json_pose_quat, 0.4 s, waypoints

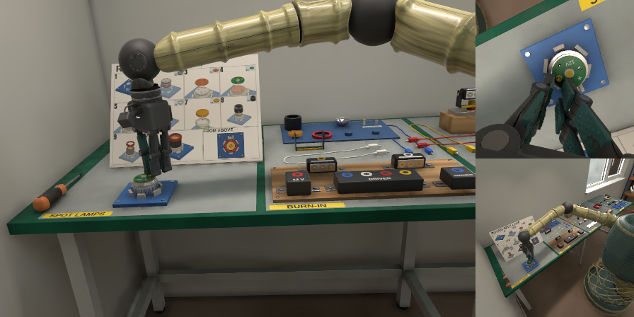R 827 204 67, -1 0 -100, 98 22 0, 14. Base. Camera 62 479 367, 79 -51 -35, -56 -82 -7
{"arm": {"position": [0.827, 0.204, 0.067], "rotation": [0.002, -0.625, -0.781, 0.001], "gripper": 0.014}, "base": [0.000, 0.000, 0.000]}

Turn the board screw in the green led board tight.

{"arm": {"position": [0.826, 0.203, 0.066], "rotation": [0.002, -0.626, -0.780, 0.001]}}
